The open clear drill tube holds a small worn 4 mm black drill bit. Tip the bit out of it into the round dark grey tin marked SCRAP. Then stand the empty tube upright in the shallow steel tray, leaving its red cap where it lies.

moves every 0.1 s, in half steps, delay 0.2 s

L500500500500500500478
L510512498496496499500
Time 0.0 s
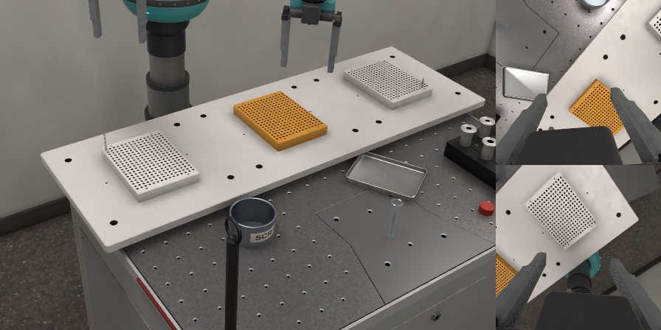C536 R441647558501600500402501520080e393604603 L532658548500600500402500520080e549598614

L524530492486490498500
L539546487479484497500
L546554482474478495500
L549558479471476496500
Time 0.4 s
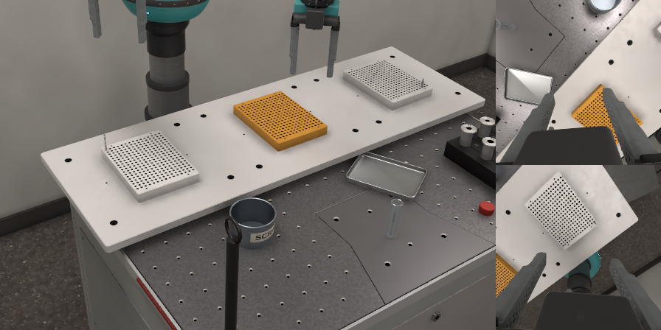C536 R442647558501600500402501520080e393604603 L537663547501600491401503513058e553603618

L547558478470478494500
L547556478470478494500
L546552477470476494500
L543550474470476494500
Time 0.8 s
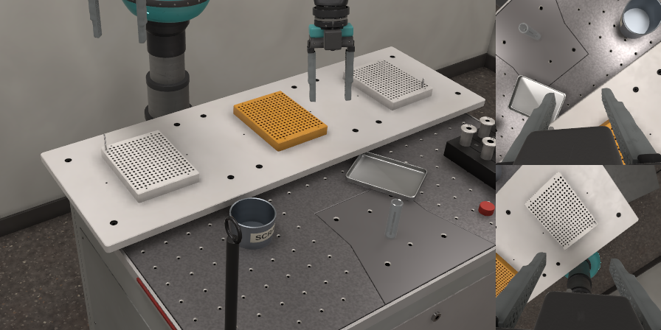C536 R442647558501600500402501520080e393604603 L547675543508595471400507495058e561615625

L540548474470478494500
L540548474470478494500e508612524
L540546471470476494500e499590518
L540542471471476493500
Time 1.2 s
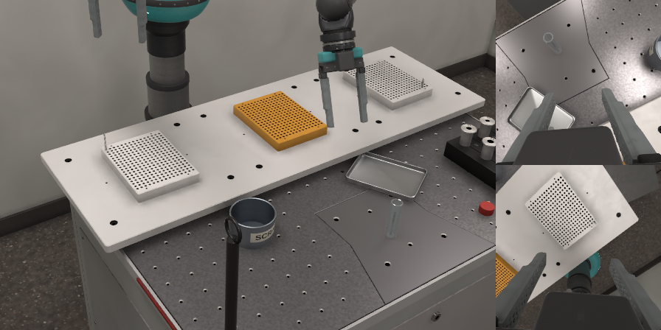C536 R442647558501600500402501520080e393604603 L556686537518587453403507476058e565636630

L535538470470476494500
L537538471470476494500
L537538469470478494500
L533536467476482494500
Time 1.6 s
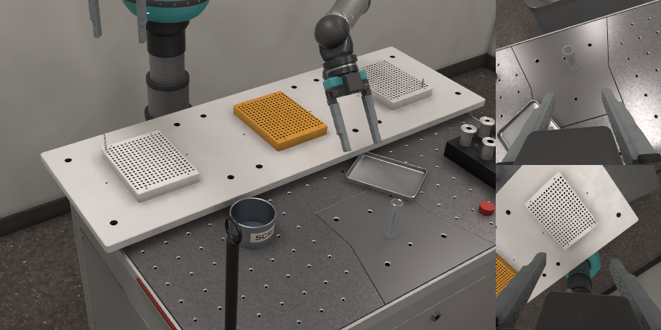C536 R441647558501600500402501520080e393604603 L564695531531574440409504458058e563648632

L530536468483486495500
L524532468489492498500
L517528472
L511518483
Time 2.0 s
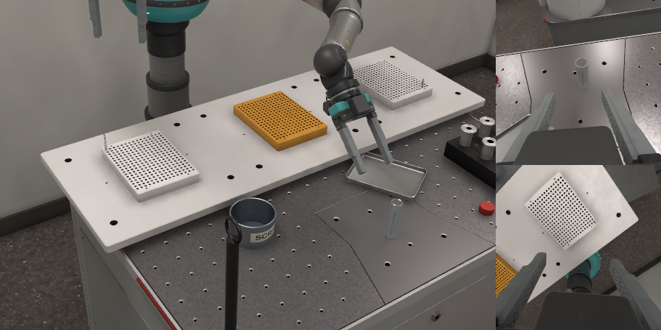C536 R442647558500600500402501520080e393604603 L570703524539564434414500449058e559660630

L505508494
L501502499
hold
hold
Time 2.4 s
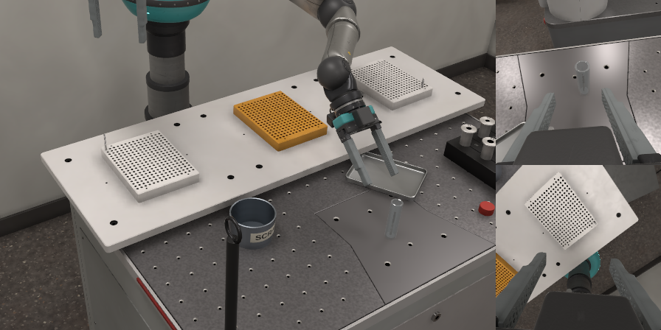C536 R442647558500600500402501520080e393604603 L572705522539564434414500449058e557662628

L502510491
L506528476
L511542464501502501500
L514546458
L519546455
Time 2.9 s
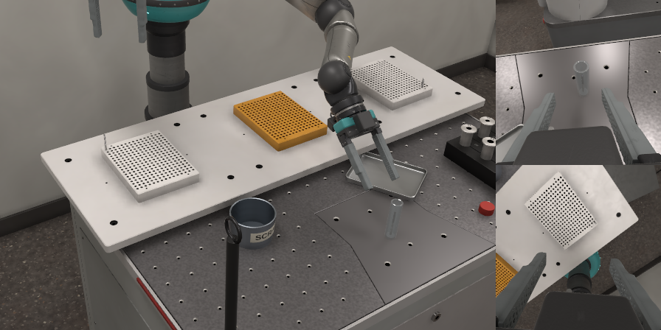C536 R442647558501600500402501520080e393604603 L573709519539564434414500449058e553666624

L521546454
L521540459
L516532468
L512522478
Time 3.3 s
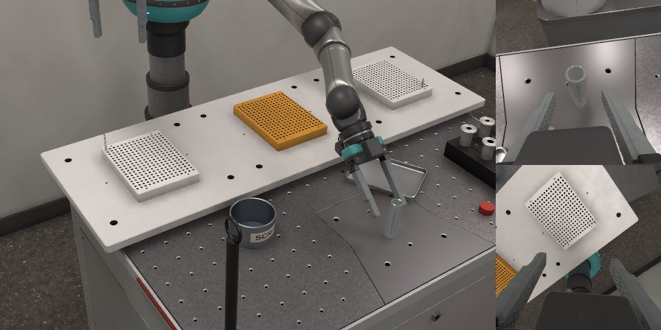C536 R442647558500600500402501520080e393604603 L577719509538565434414500449058e544669613

L508512485
L505506494
L501504499
hold
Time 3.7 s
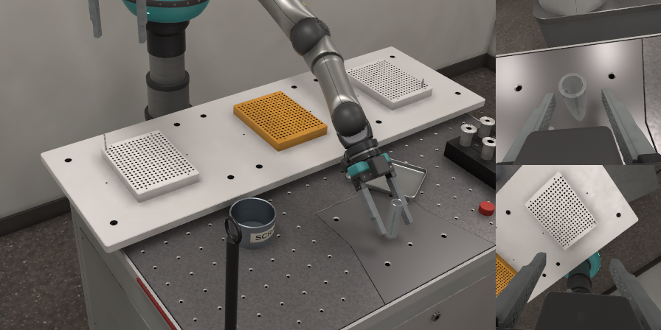C536 R441647558500600500402501520080e393604603 L579723505539564434414500449058e540669608

L500500500500502500460
L500498500500500500460
L501500501500500500460
L500500500500500500460
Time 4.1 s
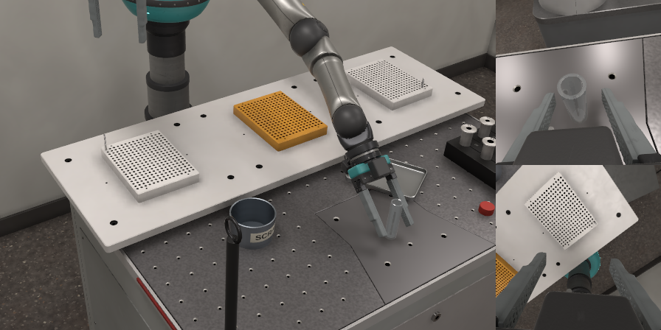C536 R441647558501600500402501520080e393604603 L579723505538564434413500450052e540669608

L500500500500500500462
L500500500
hold
hold
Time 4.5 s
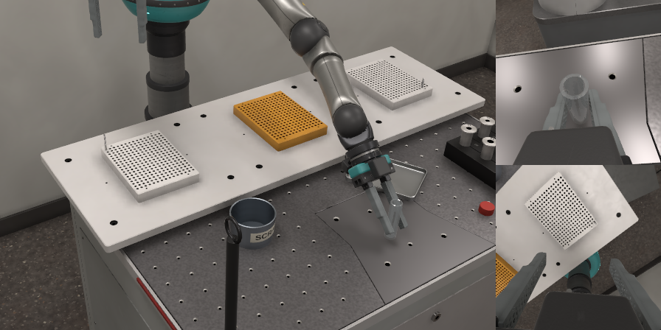C536 R442647558501600500402501520080e393604603 L579723505538564434414500450023e540669608

L492474500500500503500
L479448500500500508500
L449434499497502524500
L418436501492502541500
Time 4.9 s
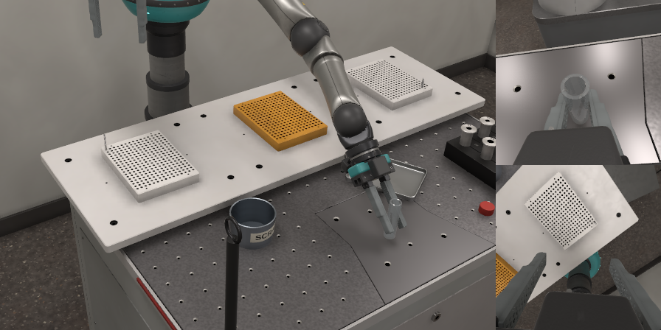C536 R442648557501600500402501520080e393604603 L578720505537565434414498450023e542668610

L400446503492504547500
L390456502494504546500e512498516
L385466501495504541500e503506511
L383472501495502538500e495514506
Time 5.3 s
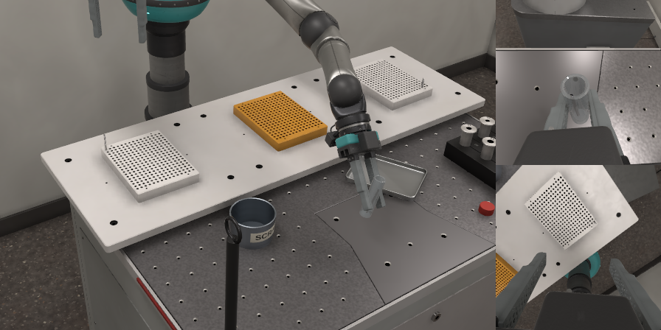C536 R442647558501600500402501520080e393604603 L561707505517569430417472452023e547667614

L381480502493502537500
L383482501493502537500
L383488501493504540500
L383490501493504540500
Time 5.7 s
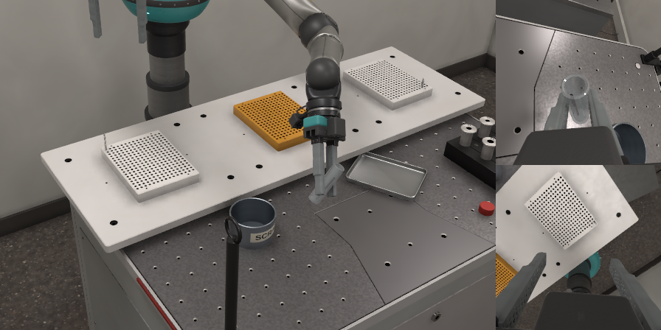C536 R442647558501600500402501520080e393604603 L536701505497568427428448455023e544671615

L381494502492502541500
L381498502492502544500
L390506502492504547500
L407510501492504550500
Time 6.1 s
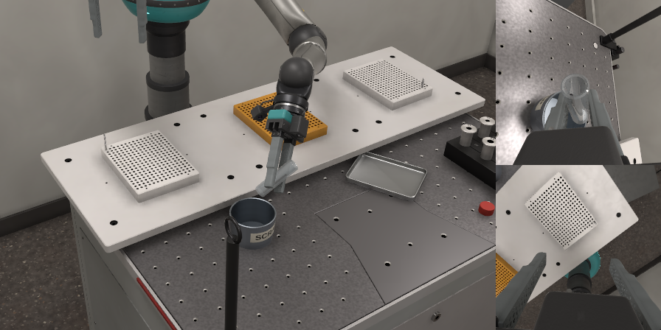C536 R442647558500600500402501520080e393604603 L510699505476560423446426459023e536680616

L436514501492504544500
L466512502493502534500
L489508501495502520500
hold
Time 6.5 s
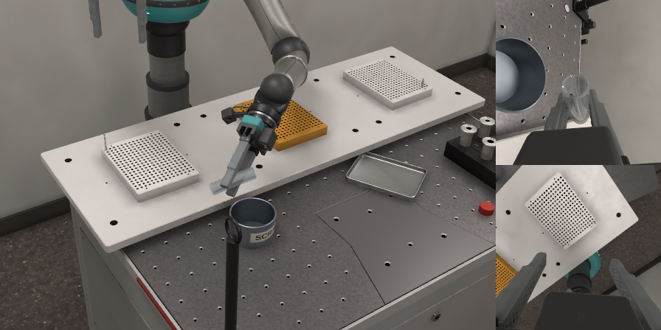C536 R441647558501600500402501520080e393604603 L493702506457544421473410465023e530687619

hold
L500500500
L499502499501498501500
L495506493505494510500
